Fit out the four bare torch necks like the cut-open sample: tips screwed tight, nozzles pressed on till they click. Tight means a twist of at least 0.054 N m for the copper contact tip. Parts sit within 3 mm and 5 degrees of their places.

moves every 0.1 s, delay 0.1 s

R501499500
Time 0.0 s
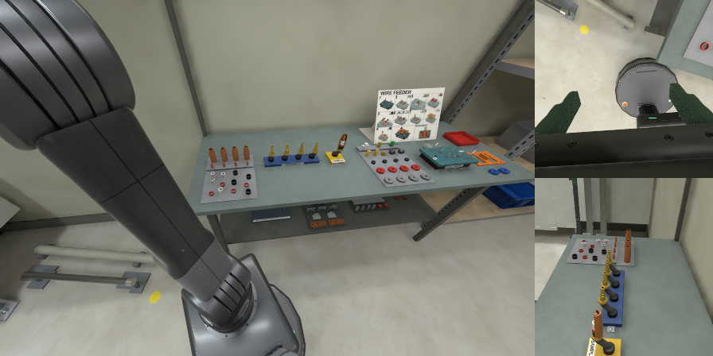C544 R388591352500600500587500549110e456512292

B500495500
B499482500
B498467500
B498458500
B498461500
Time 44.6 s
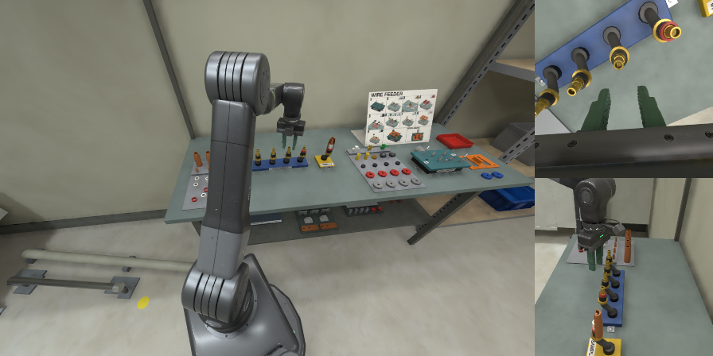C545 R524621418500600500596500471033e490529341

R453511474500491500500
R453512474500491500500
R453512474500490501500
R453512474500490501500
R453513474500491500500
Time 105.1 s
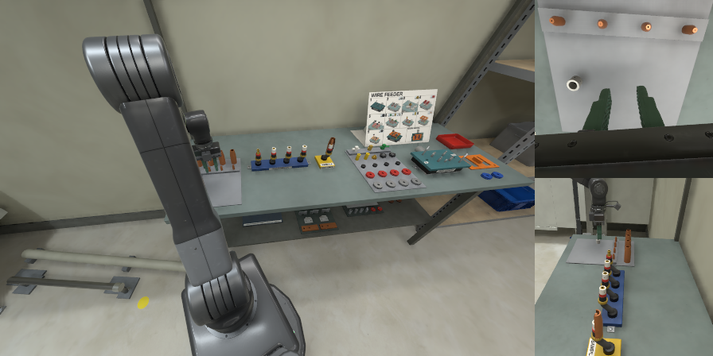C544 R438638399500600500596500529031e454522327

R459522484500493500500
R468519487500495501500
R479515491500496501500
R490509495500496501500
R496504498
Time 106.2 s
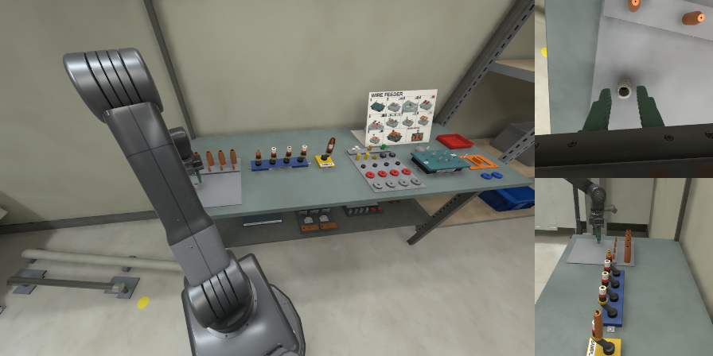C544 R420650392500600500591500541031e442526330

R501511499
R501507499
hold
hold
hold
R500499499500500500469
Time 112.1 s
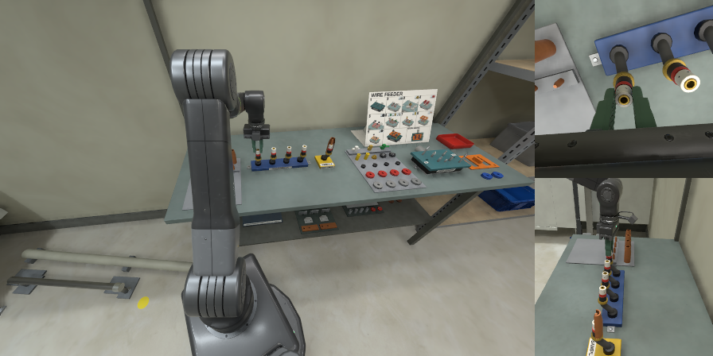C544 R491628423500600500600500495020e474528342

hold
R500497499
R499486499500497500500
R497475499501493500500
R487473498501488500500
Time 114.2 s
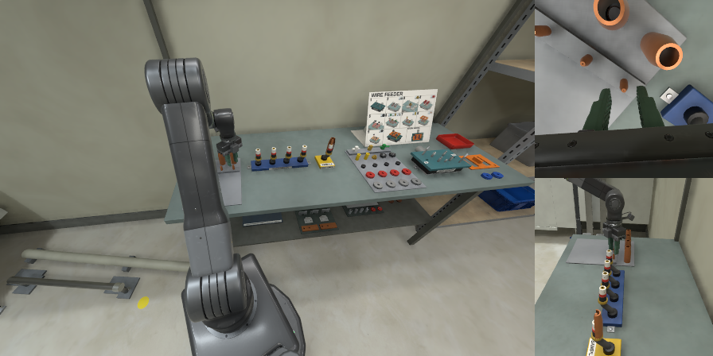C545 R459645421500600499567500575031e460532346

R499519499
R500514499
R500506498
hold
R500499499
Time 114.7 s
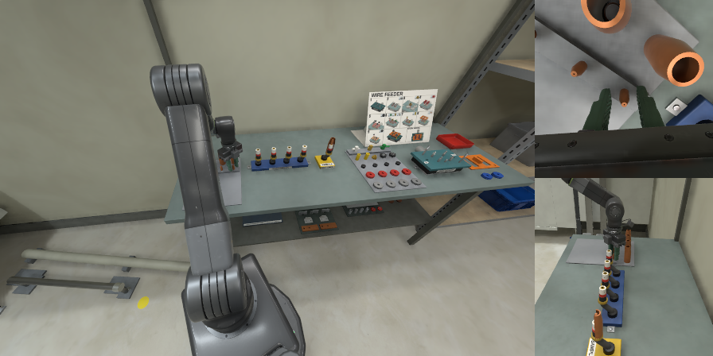C545 R459653421500600499567500575031e459535349

hold
hold
hold
R500499499501500500469
hold
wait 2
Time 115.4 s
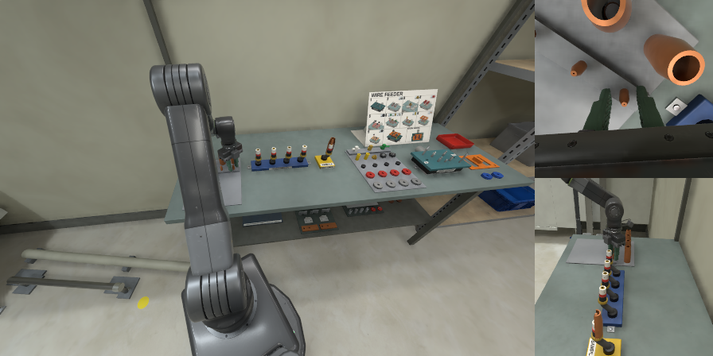C545 R459653421500600500567500575021e459535349

hold
hold
R500493499500498500500
R500481499500494500500
R504467499500490500500
R509456499500488500500
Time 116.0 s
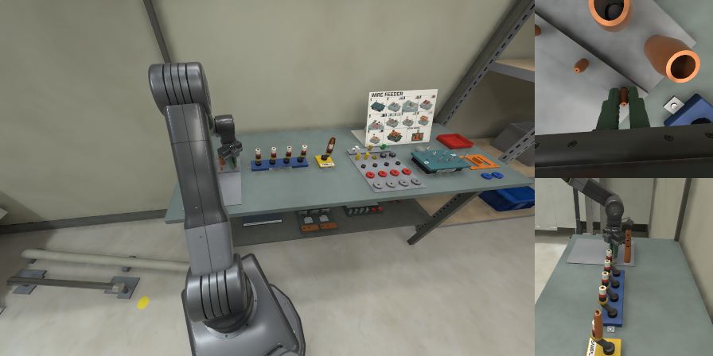C545 R459649421500600500564500577011e459534347

R517451501500485500500
R524452502500482500500
R532458502499479500500
R539464502500476500500
R544470503500474500500
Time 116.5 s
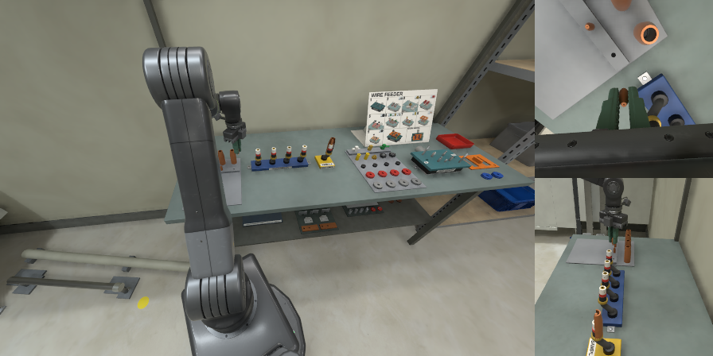C544 R470626422500600500538500593011e466527339

R548475504500473499500
R550481504500472499500
R551486504500473500500
R553490504500473500500
R553494504500473499500
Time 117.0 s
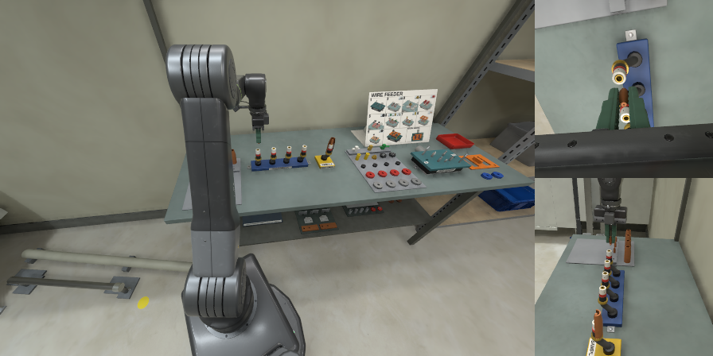C545 R495614425499600500489500599011e476526339

R553497503501473499500
R553500504501473500500
R553502504500473500500
R553505504500474499500
R550507503500477499500
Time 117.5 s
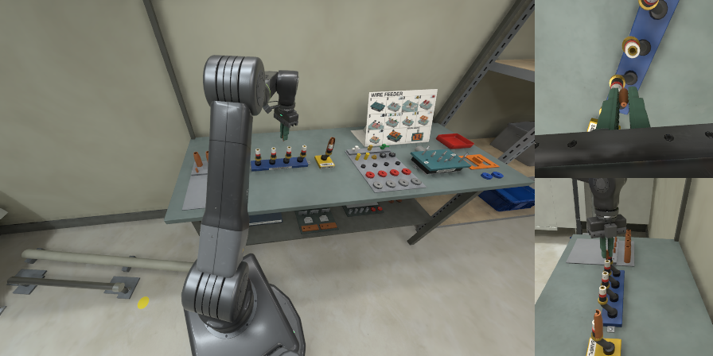C545 R524613428499600500442500582011e489532345

R547510503501482500500
R537511502501485500500
R524510501500486500500
R512507500500489499500
hold
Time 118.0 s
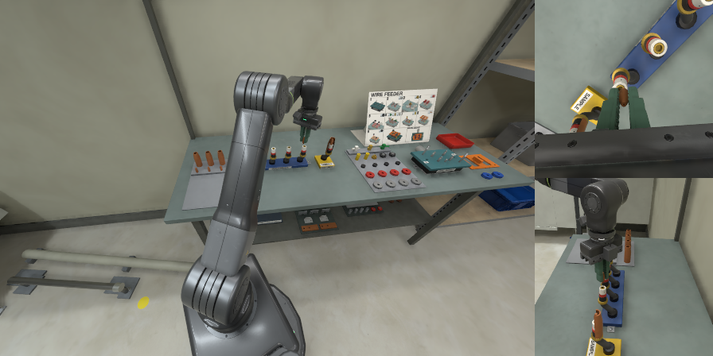C545 R545618430499600500418500558011e500540351

hold
hold
R500503499
R500508499
R500508498
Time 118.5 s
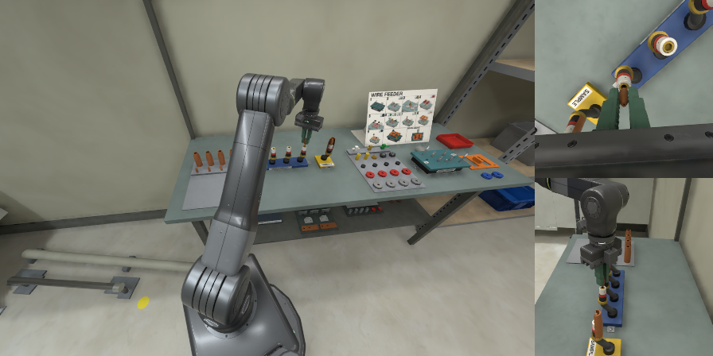C545 R547620430500600500416500554011e500541352

R500505498500504500500
R500502499501523500500
R501500499500544500500
R501500499500555500500
R500500498500557500500
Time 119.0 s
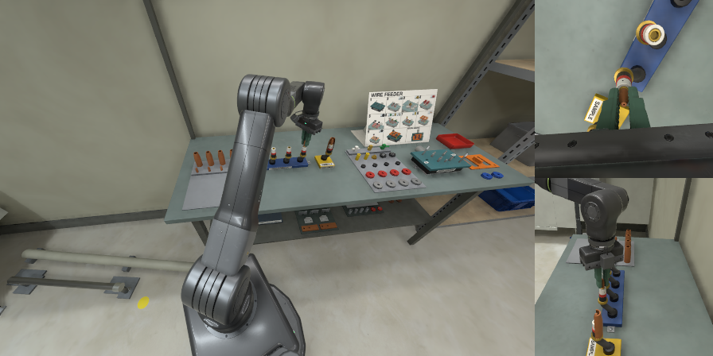C545 R547622430500600500446500584011e501541353

R500500498500557500500
R500500498500557499500
R500500498500557499500
R500500498500557500500
R500500498500557500500
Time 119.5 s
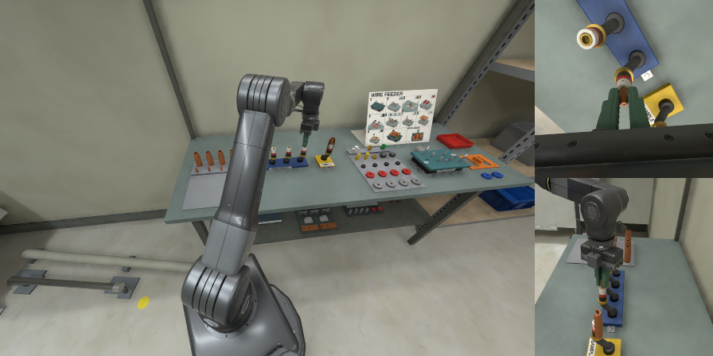C545 R547622430500600500545500589011e501541352

R500500498500557500500
R500500498500557500500
R500500498500557500500
R500500498500557500500
R500500498500557500500
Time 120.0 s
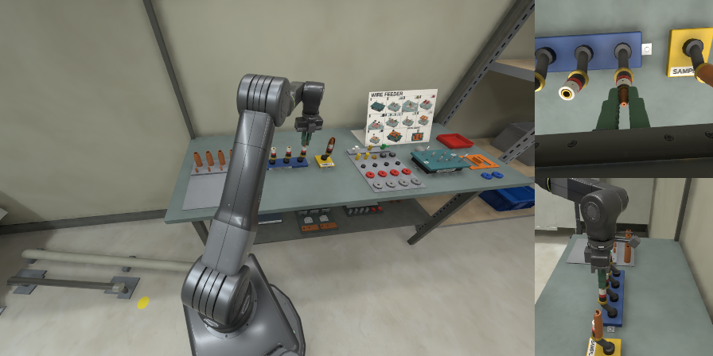C545 R547623430500600500600500506011e501541352

R500500498500557500500
R500500498500557500500
R500500498500556500500
R500500498500556500500
R500500498500557500500
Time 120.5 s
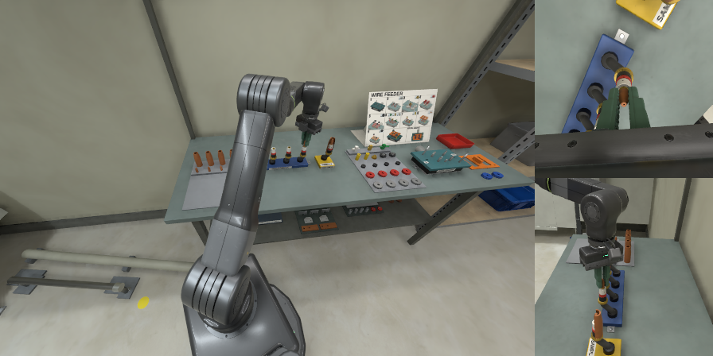C545 R547623430500600500556500417011e501541352

R500500498500557500500
R500500498500557500500
R500500499500557500500
R500500499500557500500
R500500499500557500500
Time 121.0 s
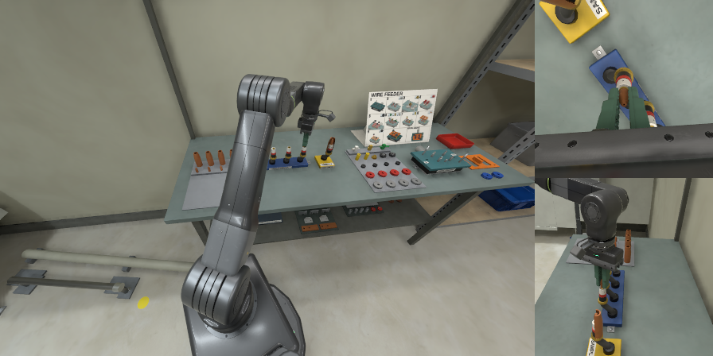C545 R547623430500600500456500410011e501541352

R500500499500556500500
R500500499500556500500
R500500499500557500500
R500500499500553500500
R500500499500533500500
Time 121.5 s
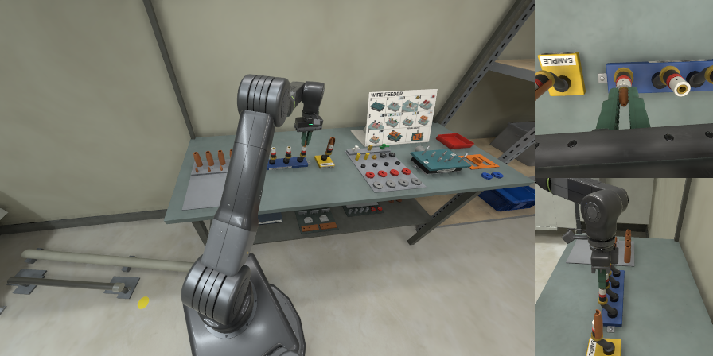C545 R547623430500600500400500492011e501541353

R500500499500513500500
hold
hold
R500500499500499500514
R500500499500499500509
hold
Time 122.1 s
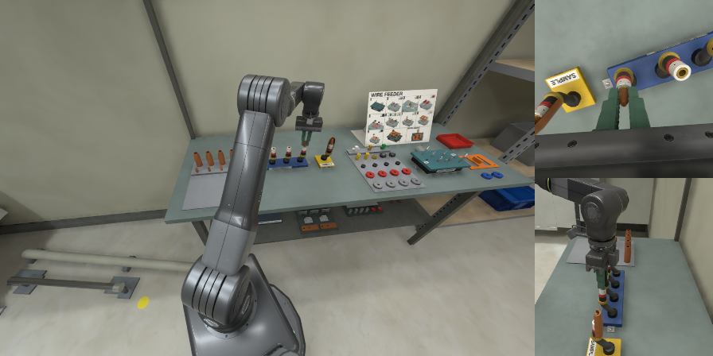C545 R547623430500600500401500512011e501541353

hold
hold
hold
R500498498500497500500
R500499498500477500500
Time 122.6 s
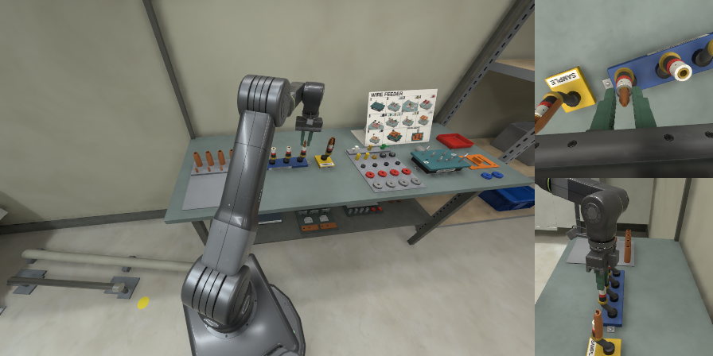C545 R547623430500600500401500512020e501541353

R500499498501456500500
R499499499501446500500
R499498499500444500500
R499499499500444500500
R500499499500444500500
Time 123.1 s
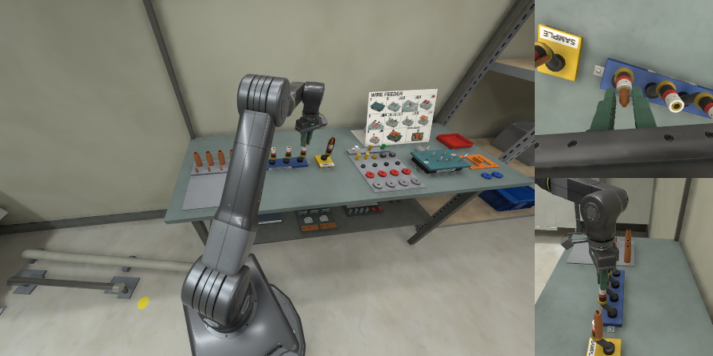C545 R547623430500600500419500442020e501541352

R500499498500444500500
R500499498500443500500
R499499499500443500500
R499499499500444500500
R500499499500444500500
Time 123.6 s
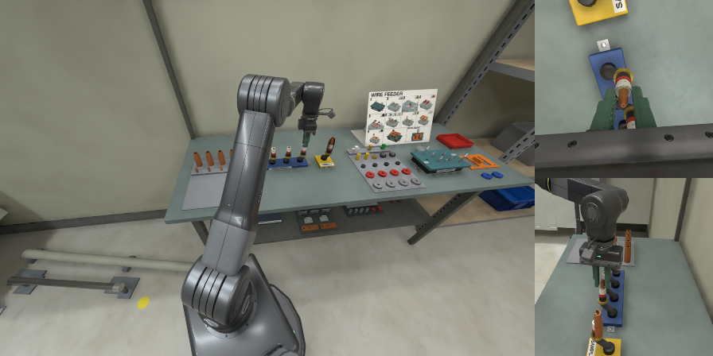C545 R547623430500600500510500400020e501541352

R500499498500444500500
R500499498500444500500
R499499499500444500500
R499499499500443500500
R500499499500443500500
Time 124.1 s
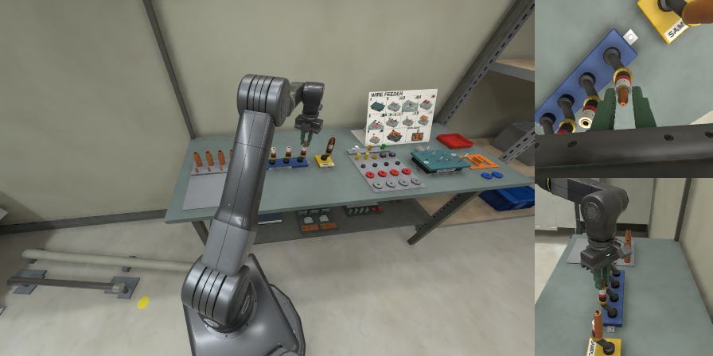C545 R547623430500600500591500458020e501541352

R500499498500444500500
R500499498500444500500
R499499499500444500500
R499499499500444500500
R499499499500444500500
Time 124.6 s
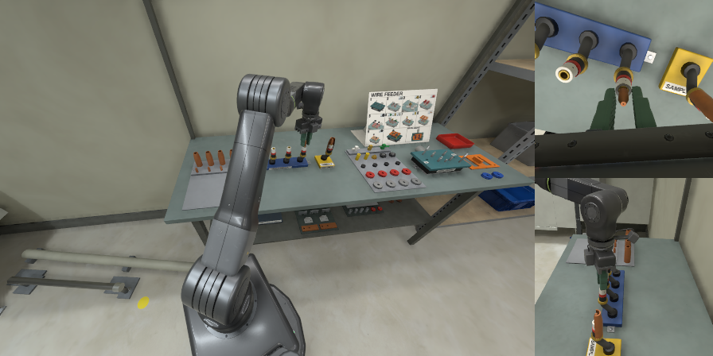C545 R547623430500600500582500557020e501541352

R500498499500443500500
R500499499500443500500
R500499498500444500500
R500499498500444500500
R500498499501444500500
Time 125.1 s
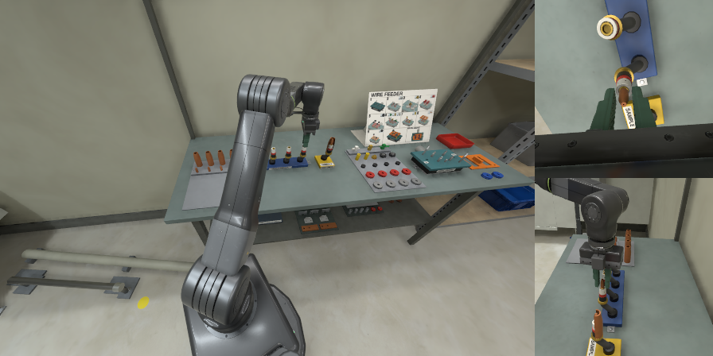C545 R547623430500600499492501600020e501541352

R499499499500444500500
R499499498500448500500
R499499499500467500500
R500499499500487500500
hold
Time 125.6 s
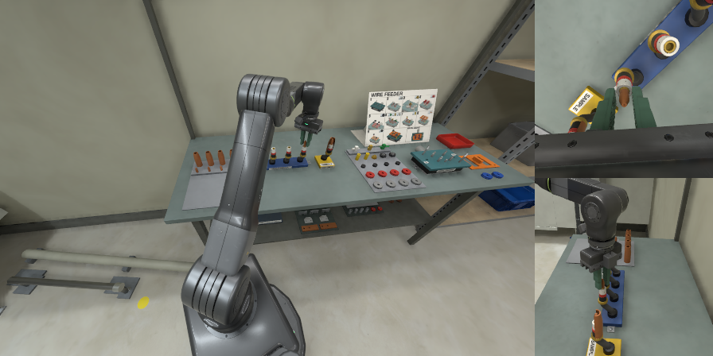C545 R547623430500600500417500556020e501541352

hold
R500498498501501500480
hold
hold
hold
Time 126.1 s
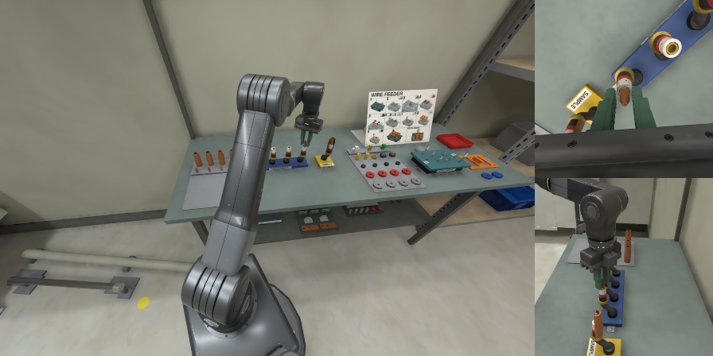C545 R547623430500600500416500554012e501541352

R500500498500504500500
R500500498500523500500
R500500498500544500500
R500500498500554500500
R500500498500556500500
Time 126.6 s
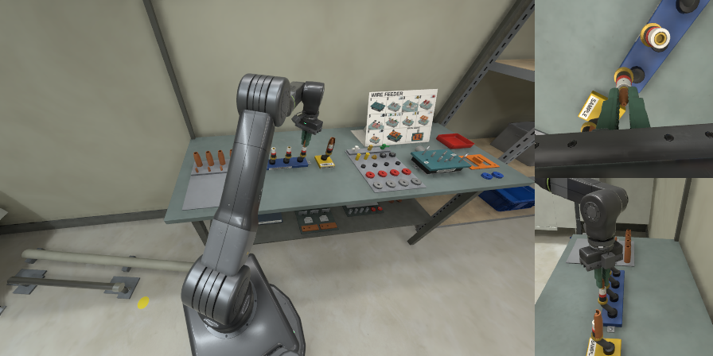C545 R547623430500600500438500578011e501541352

R500500498500557500500
R500500498500557500500
R500500498500557500500
R500500498500557500500
R500500498500557500500
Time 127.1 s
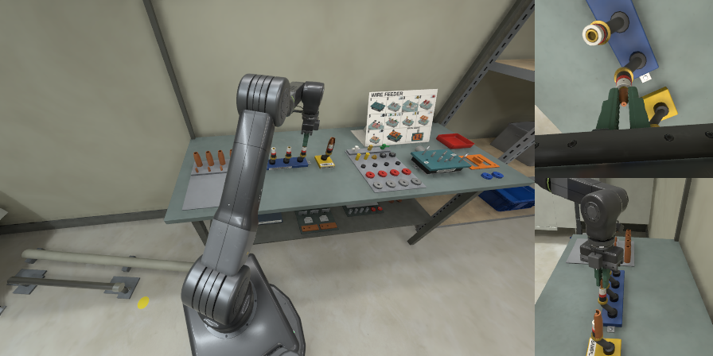C545 R547623430500600500536500593011e501541352

R500500498500557500500
R500500498500557500500
R500500498500557500500
R500500498500557500500
R500500498500557500500
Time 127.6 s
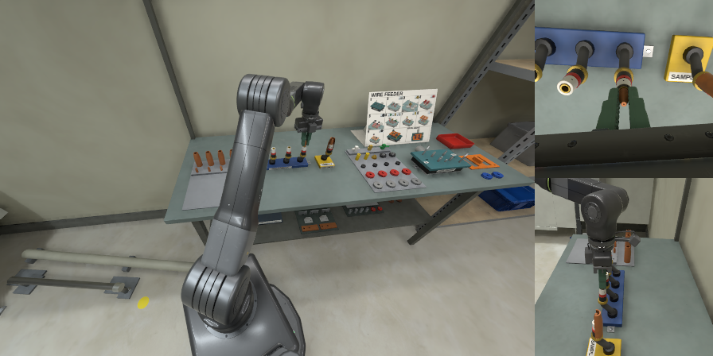C545 R547623430500600500599500516011e501541352

R500500498500557500500
R500500498500557500500
R500500498500557500500
R500500498500557500500
R500500498500557500500
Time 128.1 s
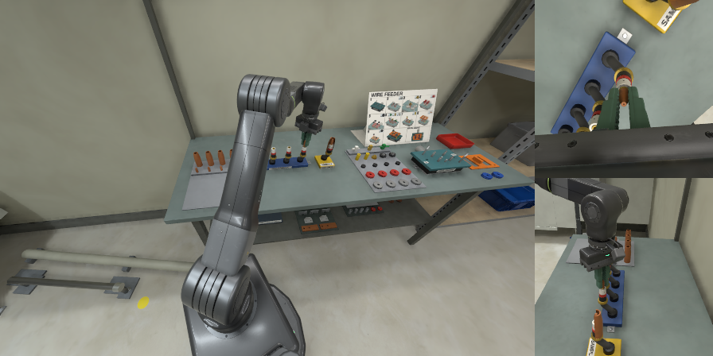C545 R547623430500600500564500423011e501541352

R500500498500557500500
R500500498500557500500
R500500498500557500500
R500500498500557500500
R500500498500557500500
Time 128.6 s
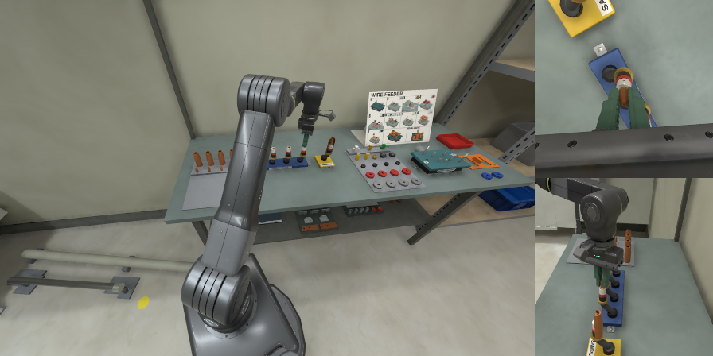C545 R547623430500600500466500406011e501541352

R500500498500557500500
R500500498500557500500
R500500498500557500500
R500500498499553500500
R500500498499534500500
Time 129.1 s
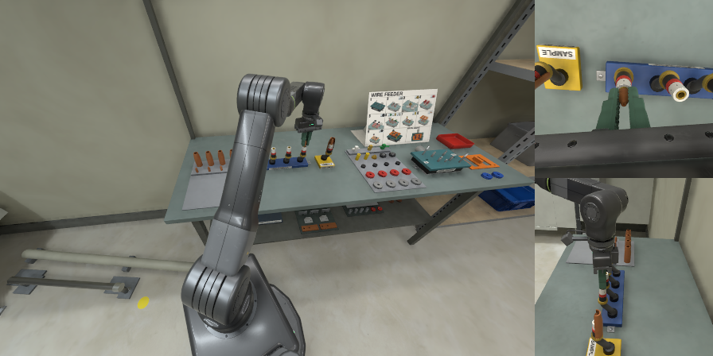C545 R547623430500600500402500482011e501541352

R500500498500513500500
hold
hold
R500500498500500500515
R500500498500500500509
hold
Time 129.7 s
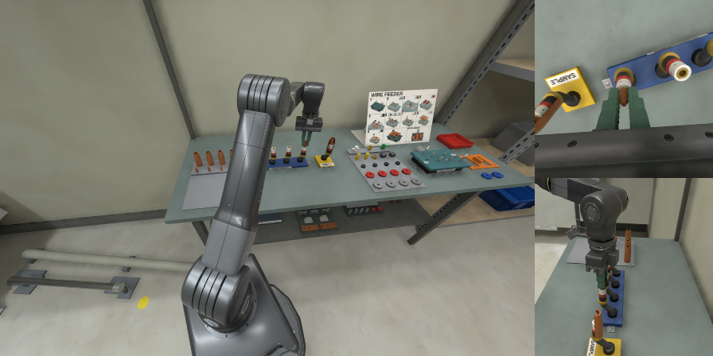C545 R547623430500600500401500512011e501541352

hold
hold
hold
R499499499500496499500
R500499499500477500500
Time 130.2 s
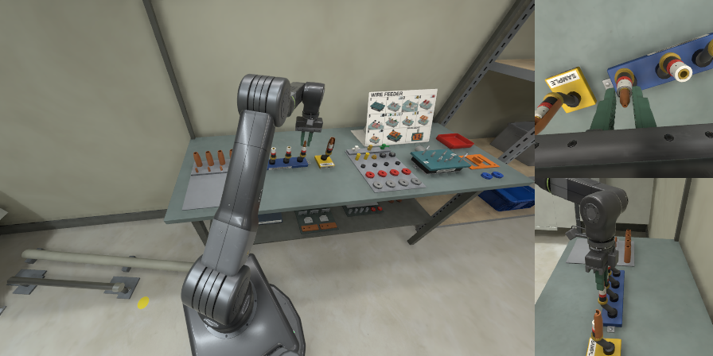C545 R547623430500600500401500512020e501541352

R500499499500456500500
R500499499500446500500
R499498499500444500500
R499498499500444500500
R500499499500444500500
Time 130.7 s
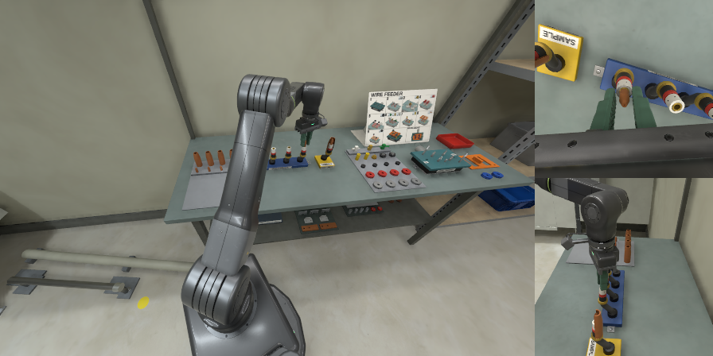C545 R547623430500600500419500441020e501541352

R500499498500444500500
R500499498500444500500
R499499499500443500500
R499499499500443500500
R500499499500444501500
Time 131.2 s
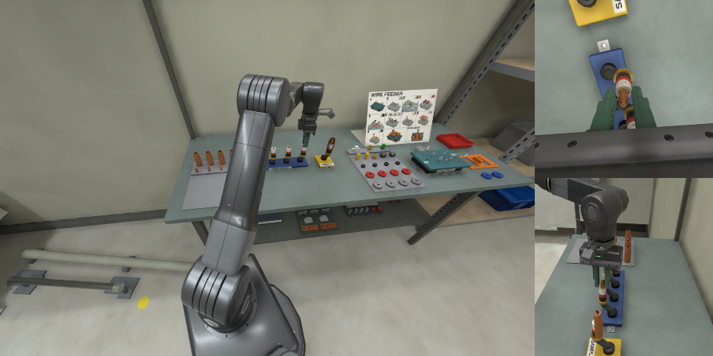C545 R547623430500600500510500400020e501541352

R500499498500444501500
R500499498500444500500
R499499499500444500500
R499499499500444500500
R500499499500443500500
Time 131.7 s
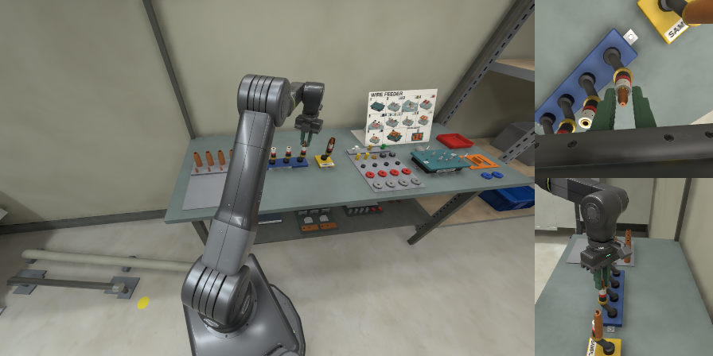C545 R547623430500600500591500458020e501541353

R500498498501443500500
R499499498501444500500
R499499499500444500500
R499499499500444500500
R500499499500444500500
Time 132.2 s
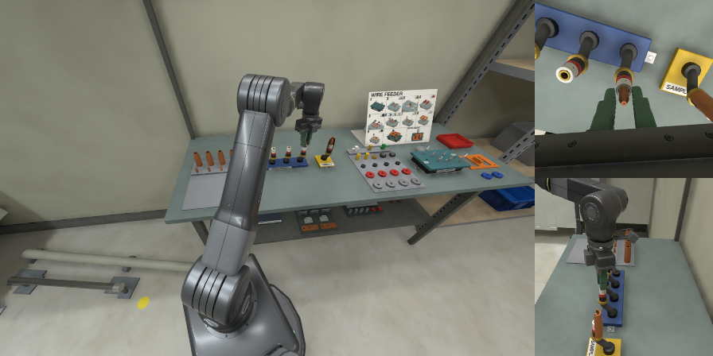C545 R547623430500600500582500557020e501541352

R500499498500444500500
R500499499500444500500
R500499499501443500500
R500499499501443500500
R499499498500444500500
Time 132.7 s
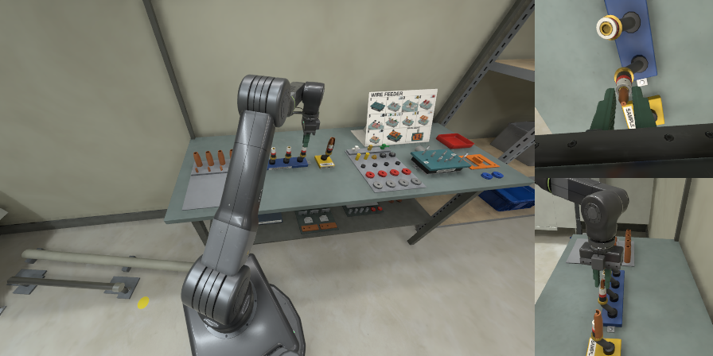C545 R547623430500600500492500600020e501541352

R499499499500444500500
R499499499501448500500
R500499498501467500500
R500499498500488500500
R500499499500498500500
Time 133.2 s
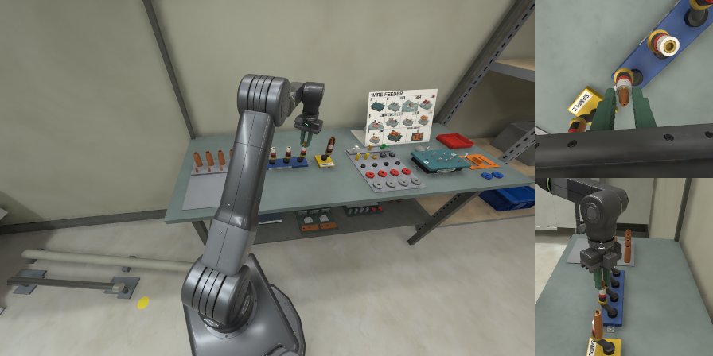C545 R547623430500600500417500556020e501541352

hold
hold
R499499498500500500480
hold
hold
R500499499
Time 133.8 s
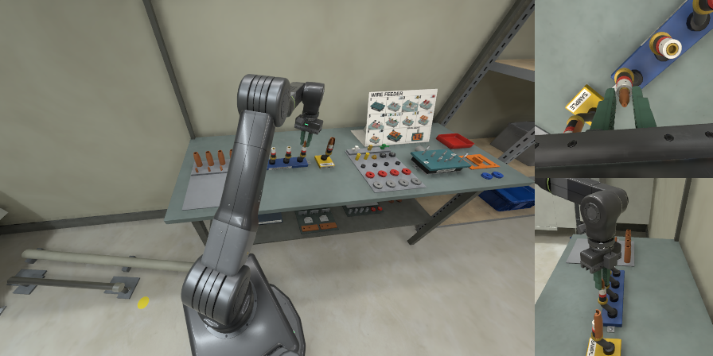C545 R547623430500600500416500554012e501541352

R500499499500504500500
R500499499500523500500
R500499499500544499500
R500499499500555499500
R500499499500556500500
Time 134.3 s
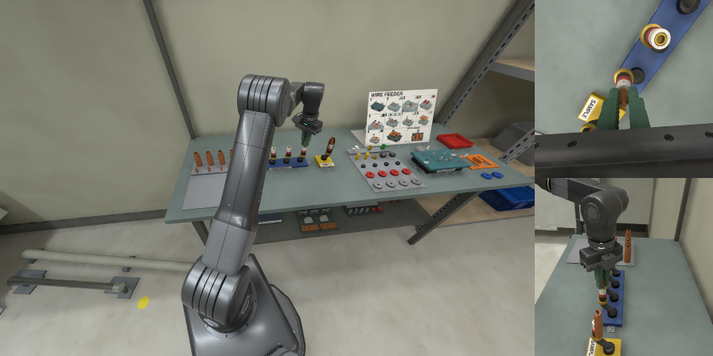C545 R547623430500600500438500578011e501541352

R500499499500556500500
R501499498500556500500
R501499498500556500500
R501499498500557499500
R500499498500557499500
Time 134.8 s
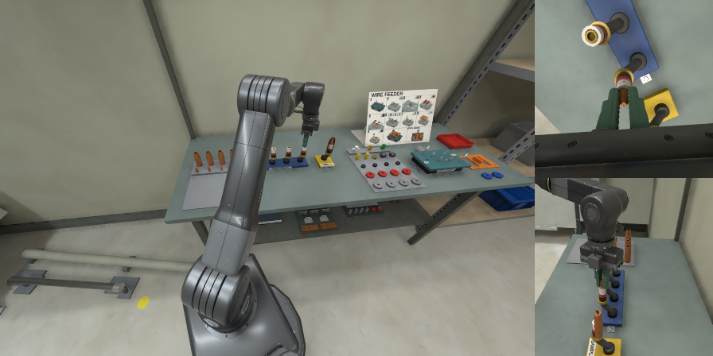C545 R547623430499600500536500593011e501541352

R500499498500556500500
R500499498500556500500
R500499498500556500500
R500499498500556500500
R500499498500557500500
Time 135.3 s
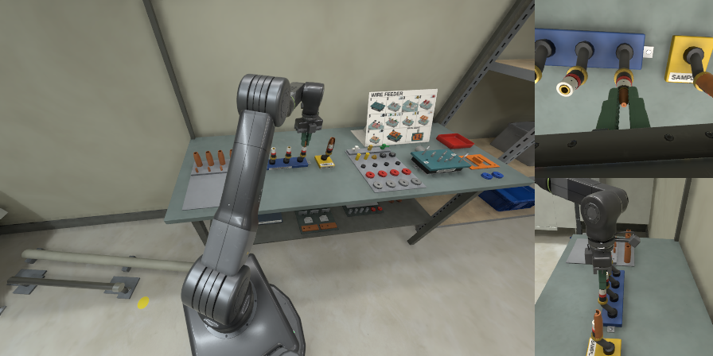C545 R547623430500600500599500516011e501541352

R500499498500557500500
R500499498500556500500
R500499498500556500500
R500499498500556500500
R500499498500556500500
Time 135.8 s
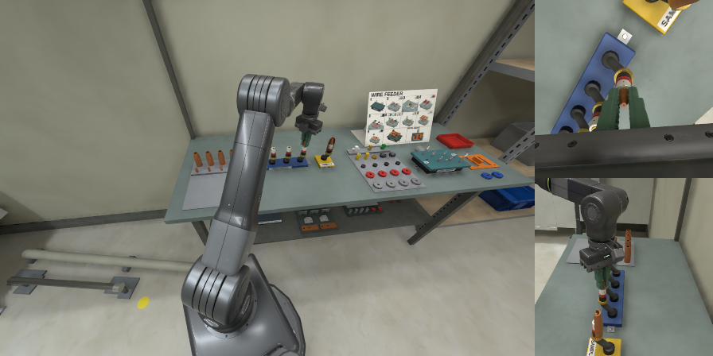C545 R547623430500600500564500423011e501541352

R500499498500557500500
R500499498500557500500
R500499498500556500500
R500499498500556500500
R500499499500556500500
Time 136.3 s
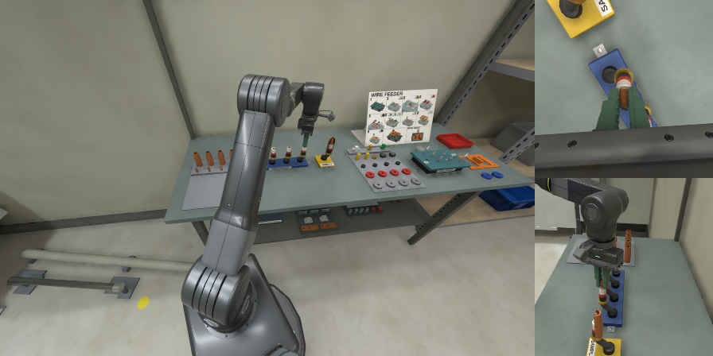C545 R547623430500600500466500406011e501541352

R500499499500556500500
R500499499500557500500
R500499499500557500500
R500499499500553500500
R500499499500533499500
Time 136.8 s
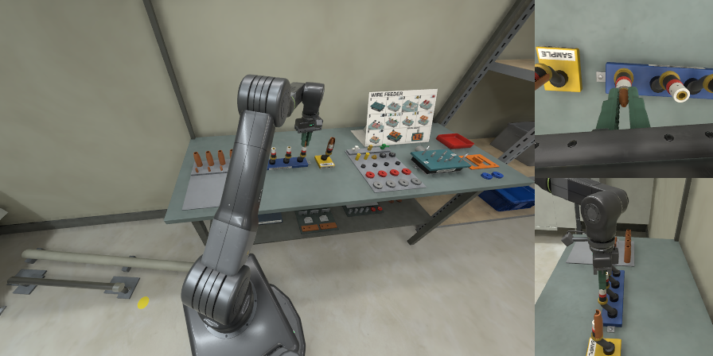C545 R547623430500600500402500483011e501541353

R500499499500512499500
hold
hold
R500499499500500500515
R500499499500500500509
hold
